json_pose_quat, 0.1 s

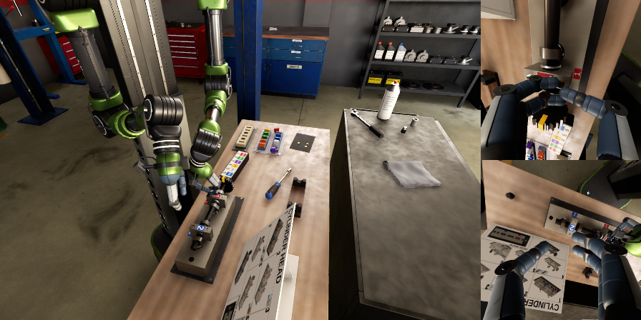R 447 -222 1110, 0 0 -100, -82 57 0, 35, tips 0 -27 146, 12 25 147, -12 25 147. L 331 -48 920, 24 13 -96, -83 -49 -27, 0, tips 0 7 127, 12 -11 132, -12 1 126. Base. Camera 907 -402 1599, -59 52 -62, 68 73 -2
{"right": {"position": [0.447, -0.222, 1.110], "rotation": [0.001, -0.462, 0.887, 0.001], "gripper": 0.035, "thumb": [0.000, -0.027, 0.146], "index": [0.012, 0.025, 0.147], "middle": [-0.012, 0.025, 0.147]}, "left": {"position": [0.331, -0.048, 0.920], "rotation": [0.116, -0.860, 0.492, -0.071], "gripper": 0.000, "thumb": [0.000, 0.007, 0.127], "index": [0.012, -0.011, 0.132], "middle": [-0.012, 0.001, 0.126]}, "base": [0.000, 0.000, 0.000]}

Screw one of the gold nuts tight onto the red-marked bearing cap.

{"right": {"position": [0.447, -0.221, 1.110]}, "left": {"position": [0.337, -0.048, 0.920], "rotation": [0.091, -0.672, 0.728, -0.099], "thumb": [0.000, -0.009, 0.116], "index": [0.012, 0.009, 0.118], "middle": [-0.012, 0.007, 0.122]}}
